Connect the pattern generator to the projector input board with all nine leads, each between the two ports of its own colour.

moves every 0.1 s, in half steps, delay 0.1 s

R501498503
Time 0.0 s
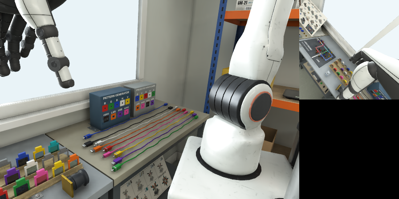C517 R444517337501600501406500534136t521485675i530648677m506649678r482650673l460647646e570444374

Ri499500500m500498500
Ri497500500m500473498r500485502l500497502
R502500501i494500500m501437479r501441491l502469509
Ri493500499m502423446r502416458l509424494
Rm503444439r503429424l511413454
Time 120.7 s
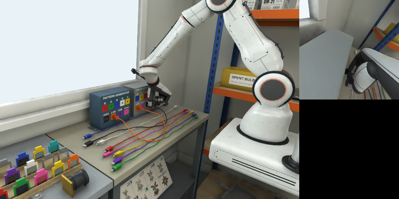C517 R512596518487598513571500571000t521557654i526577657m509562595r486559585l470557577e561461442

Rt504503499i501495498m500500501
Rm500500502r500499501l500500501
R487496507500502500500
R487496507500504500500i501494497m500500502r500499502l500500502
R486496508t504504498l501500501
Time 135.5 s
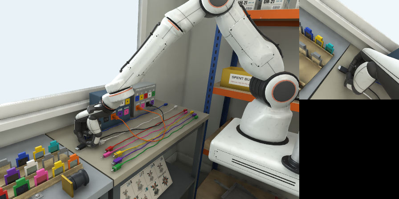C517 R442608426496600494417500556000t525554654i527575656m509562598r486557588l470557579e545467414

Rm500500496r500501496l500501497
R503500500
R503488500m500500496r500501496l500501497
R504472502
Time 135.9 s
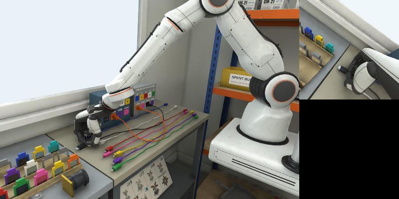C517 R442607426496600494417500556000t525554654i527575656m509562593r486558583l470558575e545467414

R506454503501506501500m500501497r499501497l500501498
R513450505499512501500
R521464505499520501500m500502498r499502499
R527480511500530500500
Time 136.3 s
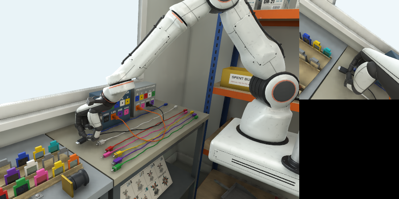C517 R443600426495600494420500560000t525554654i527575656m509563590r486559580l469559573e550463413

R529484511501536501500
R532486511500536503500
R532484511499536501500
R531486512500538500500
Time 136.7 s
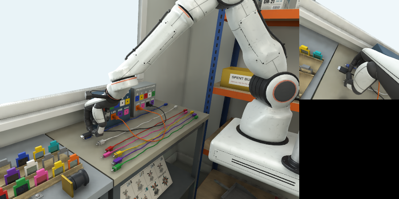C517 R449596429492600495437499578000t525554654i527575656m509564589r485560580l469559572e554460411

R532486511500538500500
R532488511500538500500
R532488511500538500500
R532490511501538501500
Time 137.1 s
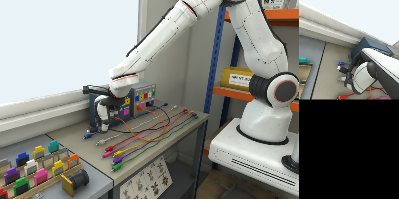C517 R455593431489599497462498592000t525554654i527575656m509564589r485560580l469559572e556459409

R532492514500536503500
R532494514499536501500
R534494512500538500500
R534498512500538500500
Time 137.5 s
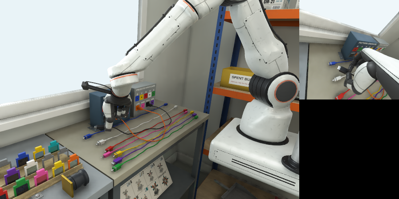C517 R462591434487599500489498599000t525554654i527575656m509564589r485560580l469559572e556459408

R534500512500538500500
R535500514500538500500
R535500514499536501500
R535504514499536501500
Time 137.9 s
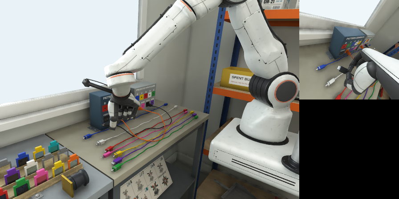C517 R469591437487599504519498598000t525554654i527575656m509564589r485560580l469559572e554460408

R536506515500538500500
R535506514501536501500
R532504514500532503500
R527502511500528500500
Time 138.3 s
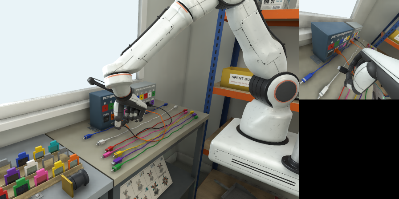C517 R477592441487599508545499589000t525554654i527575656m509564589r485560580l469559572e553461408

R518502508499520499500
R513502505500512500500
R508500503500506500500
hold
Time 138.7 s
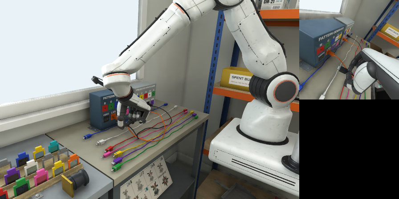C517 R481593442487599510559499581000t525554654i527575656m509564589r485560580l469559572e552462410

hold
R491502511500502500500
R478506520500504500500
R464510531500506500500
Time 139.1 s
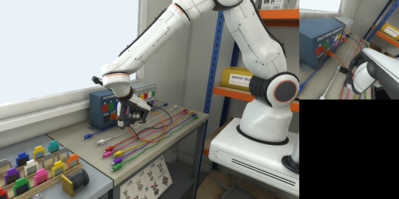C517 R480593443487599510560499580000t525554654i527575656m509564589r485560580l469559572e551463410

R456512535500508500500
R462510530500506500500
R477506519500504503500
R490500510500502503500
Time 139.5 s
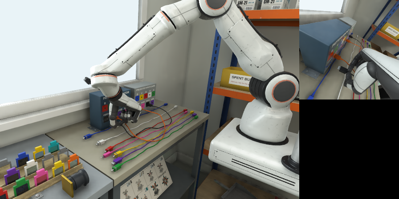C517 R471596450489599510564499577000t525554654i527575656m509564589r485560580l469559572e543469413

hold
hold
R503498500
R500498503
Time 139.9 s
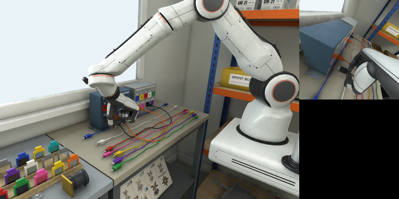C517 R470596451488599510565500576000t525554654i527575656m509564589r485560580l469559572e542470414

R493498510
R484496518500498500500
R484496518500496500500
R487496515
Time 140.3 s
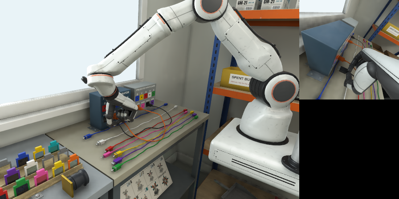C517 R468596453488599510564500576000t525554654i527575656m509564589r485560580l469559572e541472415

R493498510
R494498508
R496498507501500501500
R496498507
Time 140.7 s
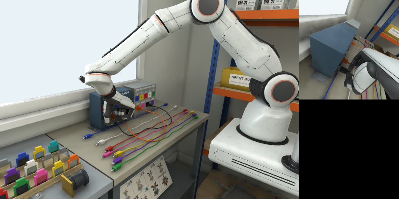C517 R465596456488599510564500577000t525554654i527575656m509564589r485560580l469559572e540473416

hold
hold
R499496501
hold
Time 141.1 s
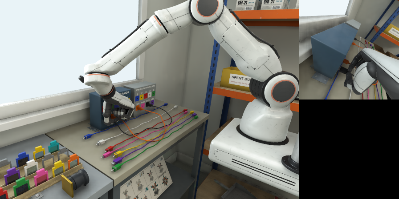C517 R464596456488599511564499577000t524554654i527575656m509564589r485560580l469559572e539473416

hold
hold
R498498504
R496498504500502500500
R496498504
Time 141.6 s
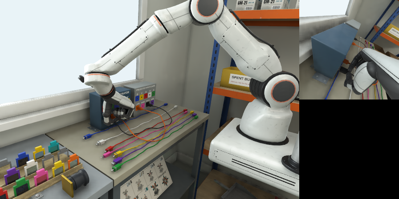C517 R464596456488599511564499577000t524554654i527575656m509564589r485560580l469559572e539473416

hold
R498496504499500501500
hold
hold
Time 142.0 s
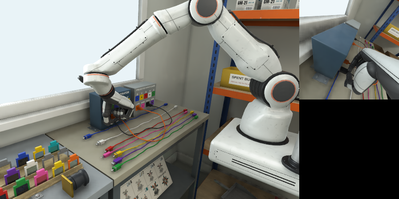C517 R464596457488599511565499576000t524554654i527575656m509564589r485560580l469559572e539474416

R496498504500502500500
hold
R494496505500502500500
R493496507
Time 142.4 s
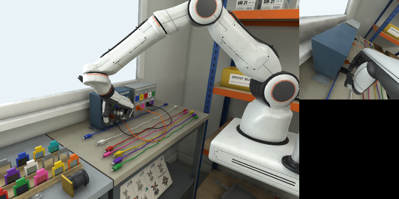C517 R464596457488599511565499576000t523554654i527575656m509564589r485560580l469559572e538474416

hold
hold
hold
R494496505499502501500t503509496i502492496m500500501
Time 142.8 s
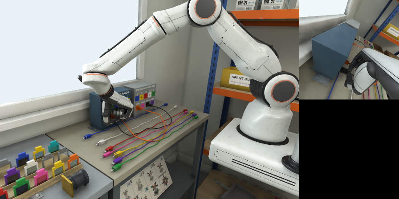C517 R464596457489599511566499575000t523554654i527575656m509564589r485560580l469559572e538475416

R491496505t503511495i502489494
R490496507500502500500t503511495
R488496508501502501500t503511495
Rt504510496
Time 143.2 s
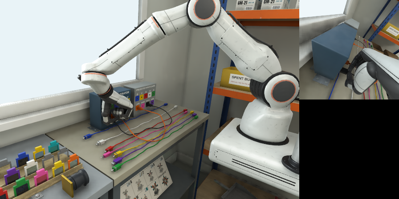C517 R463596457489599511568499573000t522556654i526575656m510564589r485560580l469559572e538475416

Rt504507497i502492496
Rt503504499i501495498m500499503r500500502l501499502
Rt503502499i501496498m500499505r500499504l501498504
Rt503503499m500499506r500498505l501498505
R490496507499502499500
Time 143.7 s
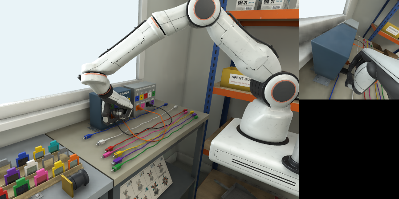C517 R463596457488599512568500573000t522556654i526576657m510563592r486560582l469558574e538476416

R488496508499506499500t503504498i501494497
R487496509500506500500
R487496509499506501500t504505498i501493497l501500499
hold
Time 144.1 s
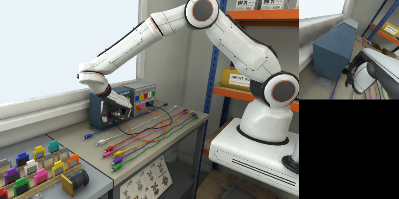C517 R462596458489599512571499570000t521556654i526576657m510563596r486559585l469557578e536478417

Rt504507497i502492496m500500499r500501498
hold
Rt504508496i502491495m500500498r500501498l500501498
hold
R496498504t503504498i500495497m499500501r500500501l500500501
R501498501t503498500i500502499m499500503r500497505l501498506
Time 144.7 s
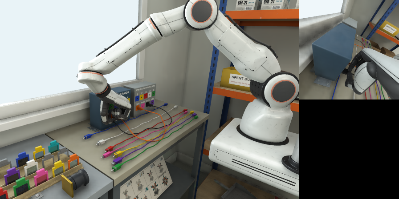C517 R462596457489599512572500569000t522556654i527576656m510563594r486559583l469558575e536478417

R501498501t503494501i499508500m499499511r500496506l500499505
R501496501t503494501i499509501r500497506
R504486499t502494501i498508501r500500503l500500502
R510474493t503496501i499506501r500500503l501500502
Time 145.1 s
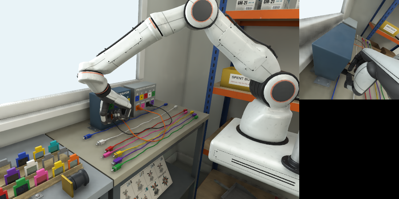C517 R462595457489599512572500569002t524549655i526584656m509562605r486556591l469556581e537477417

R519462485500496500500t502497500m500500501r500501502l501500502
R526458475500490500500t501500500i500499500r500501502l501500502
R529466467500482500500t499501500r500501502
R530474461500474497500t499502500i500498500l500499502
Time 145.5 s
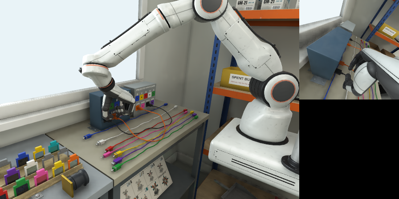C517 R467587452488599511566500575004t525548655i525586657m509561605r486557593l470556583e544468414

R530480459500470497500
R531480460499470499500
R528482466499474499500
R522484471499478499500l501500500
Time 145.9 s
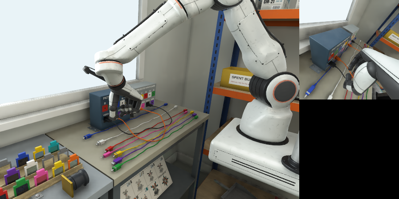C517 R472584444487599508550500587003t525549655i525585657m509561605r486557594l469555585e552462411

R515490478499484499500
R512492486500490500500
hold
hold
